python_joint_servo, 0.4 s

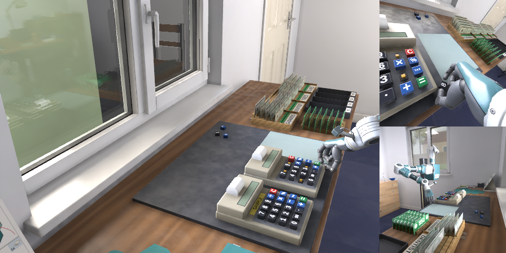R joints 81 120 -114 131 27 -43 98, 302 -456 771, 20 17 -97, 64 -77 0, 15, tips 17 26 107, 17 68 108, 6 44 74, -10 40 66, -21 39 59. Torso joints 591. Base. Camera 224 684 1413, 43 -80 -42, -88 -47 -1
arm.servo_j([1.414, 2.088, -1.996, 2.292, 0.479, -0.744, 1.709])
arm.gripper.move(0.015)
arm.move_thumb(0.017, 0.026, 0.107)
arm.move_index(0.017, 0.068, 0.108)
arm.move_middle(0.006, 0.044, 0.074)
arm.move_ring(-0.010, 0.040, 0.066)
arm.move_little(-0.021, 0.039, 0.059)
torso.move(0.591)
base.move(0.000, 0.000, 0.000)

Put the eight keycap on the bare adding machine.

arm.gripper.move(0.008)
arm.move_thumb(0.018, 0.029, 0.107)
arm.move_index(0.018, 0.060, 0.108)
arm.move_middle(0.006, 0.043, 0.073)
